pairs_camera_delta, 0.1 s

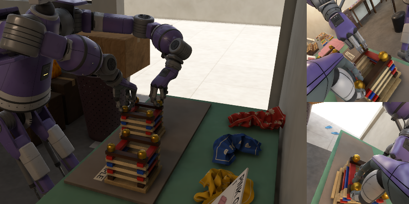R -108 22 1206, -1 92 39, 66 -29 69, 17, tips 17 31 124, 25 63 125, 6 64 125, -10 42 57. L 24 0 1261, -1 92 39, 66 -29 69, 17, tips 17 -32 124, 24 -63 125, 6 -64 125, -10 -42 56. Base. Camera 634, 1 -92 -39

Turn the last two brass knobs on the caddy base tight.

R: position x=+0 y=+0 z=+0 rotation rx=-0.1 ry=+12.4 rz=+5.3 grip=-15 thumb thumb_x=+0 thumb_y=+23 thumb_z=-9 index index_x=-3 index_y=-13 index_z=-5 middle middle_x=+0 middle_y=-14 middle_z=-6 ring ring_x=+0 ring_y=+1 ring_z=-1 | L: position x=+1 y=+0 z=-1 rotation rx=+0.2 ry=+12.1 rz=+4.7 grip=-15 thumb thumb_x=-1 thumb_y=-25 thumb_z=-9 index index_x=-3 index_y=+14 index_z=-5 middle middle_x=-1 middle_y=+13 middle_z=-5 ring ring_x=+0 ring_y=-1 ring_z=+0 | base forward=+0 left=+0 turn_left=+0.0
